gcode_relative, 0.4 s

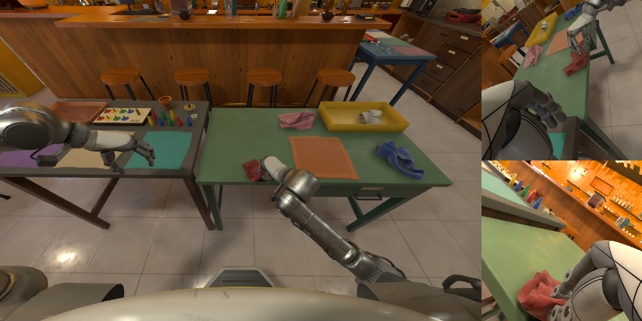R 528 -91 854, 32 16 -93, 84 41 36, 3, tips 16 37 136, 25 55 136, 7 58 136, -11 52 130. L 451 342 1003, 0 1 -100, -50 87 0, 71, tips 12 -8 134, 25 -94 136, 6 -95 135, -12 -95 131. Base. Head 0 50. Camera 130 1 1415, 64 0 -77, 0 -100 0

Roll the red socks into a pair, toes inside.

T1 G91 G1 X13.1 Y6.6 Z6.7 A-6.3 B13.1 C1.3 S0.0
T2 G91 G1 X0.0 Y0.0 Z0.0 A0.0 B0.0 C0.0 S70.8
